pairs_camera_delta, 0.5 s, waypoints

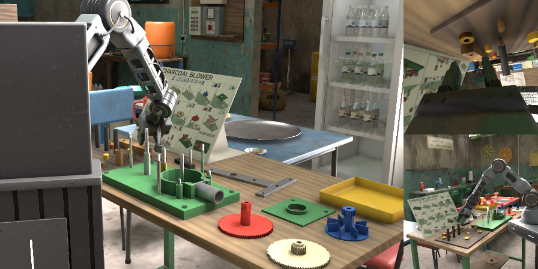R -173 11 1621, -32 56 76, -89 10 -44, 44. Base. Camera 474, 1 -97 -24

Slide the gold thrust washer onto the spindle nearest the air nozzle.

position x=+0 y=+41 z=+5 rotation rx=+0.0 ry=+0.5 rz=+0.1 | base forward=+0 left=+0 turn_left=+0.0
